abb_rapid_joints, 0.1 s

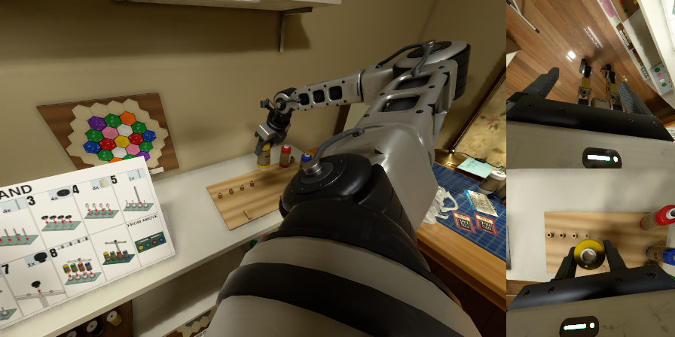R joints 52 118 -74 98 -78 45 4, 288 -641 195, 38 -17 -91, -39 -92 1, 48. L joints 133 42 -114 121 121 -81 70, 340 146 311, 0 0 -100, 0 -100 0, 110. Torso joints 466. Base. Head -66 35. Camera 76 -80 536, 33 -74 -58, -91 -41 0
T_ROB_R: MoveAbsJ [51.9,117.6,-73.9,97.9,-77.6,45.0,4.1], vmax, fine, tool0;
T_ROB_R: g_MoveTo 47.6;
T_ROB_L: MoveAbsJ [133.5,42.1,-114.1,121.0,120.5,-81.1,69.6], vmax, fine, tool0;
T_ROB_L: g_MoveTo 110.0;
Set_torso [466.4];
Set_base [0.0,0.0,0.0];
Set_head [-65.8,35.5];

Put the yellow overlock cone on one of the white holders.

T_ROB_R: MoveAbsJ [52.0,120.9,-69.2,106.3,-81.3,48.2,13.1], vmax, fine, tool0;
T_ROB_R: g_MoveTo 43.3;
Set_base [0.1,0.1,0.0];
Set_head [-65.7,35.5];
